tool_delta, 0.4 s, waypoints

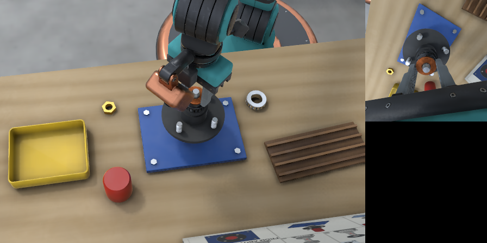R 57 738 491, 0 100 0, 76 0 -65, 39. Base. Camera 909, 4 87 50, 100 -4 0

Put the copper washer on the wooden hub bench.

R501482448500500511490
